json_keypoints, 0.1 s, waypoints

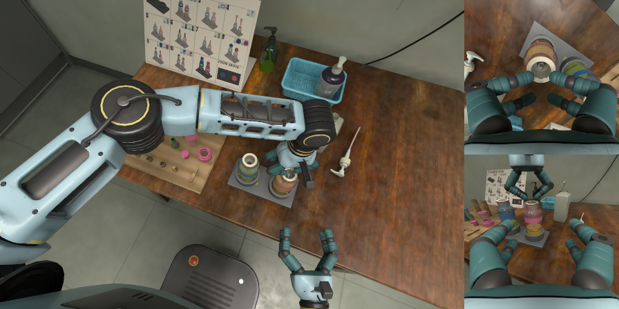R 324 -190 131, 94 33 -7, 33 -94 -1, 81, tips 18 -49 131, 19 49 131, -19 49 131, -19 -49 131. L 472 -102 142, 1 0 -100, -49 87 -1, 18, tips 19 17 109, 19 -17 109, -19 -16 109, -19 16 109. Base. Camera 211 -41 711, 39 14 -91, 36 -93 1
{"right": {"points": [210.8, -229.8, 139.7, 306.9, -142.2, 131.5, 340.6, -237.9, 130.9], "thumb": [18.5, -48.8, 131.0], "index": [18.6, 48.8, 131.4], "middle": [-18.6, 48.8, 131.3], "ring": [-18.6, -49.5, 131.0]}, "left": {"points": [470.1, -101.5, 261.5, 462.5, -85.0, 141.4, 481.2, -118.1, 141.7], "thumb": [18.6, 17.1, 109.2], "index": [18.6, -17.2, 109.3], "middle": [-18.6, -16.1, 108.9], "ring": [-18.6, 16.3, 109.0]}, "base": [0.0, 0.0, 0.000]}

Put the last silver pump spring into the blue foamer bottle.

{"right": {"points": [211.1, -229.7, 140.4, 306.6, -141.5, 131.8, 340.8, -237.1, 131.0], "thumb": [18.5, -48.6, 131.3], "index": [18.6, 49.2, 131.3], "middle": [-18.6, 49.3, 131.3]}, "left": {"points": [469.4, -100.0, 273.3, 462.3, -83.2, 153.2, 480.9, -116.0, 153.5], "thumb": [18.6, 17.9, 109.5], "index": [18.6, -16.9, 108.9], "middle": [-18.6, -16.7, 108.9], "ring": [-18.6, 17.0, 108.9]}, "base": [0.0, -0.3, -0.001]}
